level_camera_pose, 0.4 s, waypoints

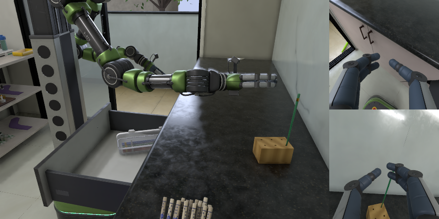R 338 269 791, 91 -13 -39, -41 -34 -84, 12, tips 0 -15 146, 12 14 147, -12 15 147. L -12 480 1533, 72 65 27, 35 0 -94, 20, tips 0 20 145, 12 -18 147, -12 -18 147. Base. Camera 727, 0 42 91, 100 1 0
R584567448591487461459466416012t500500500i500500500m500500500 L497620633572565527535500406020t500500500i500500500m500500500 B500500500

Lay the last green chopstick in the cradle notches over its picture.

R598557435583498444444499417013t500501500i500501500 L497620633572564527535500406020
